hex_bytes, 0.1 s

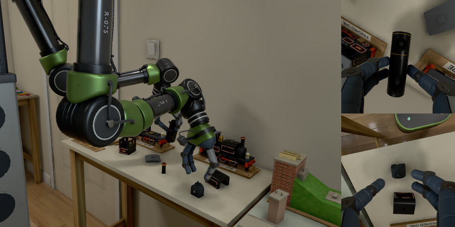R 99 373 753, 0 100 0, -68 0 73, 44, tips 0 -31 145, 12 30 147, -12 30 146. L 18 332 1044, 40 92 5, -86 35 36, 25, tips 0 21 145, 12 -21 147, -12 -21 146. Base. Camera 452, 1 25 97, 100 -4 0

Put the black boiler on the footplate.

804805802800800800A608008008008008008008008008007D08787DB7A384F97CEBC800800800800800800800800800800800800
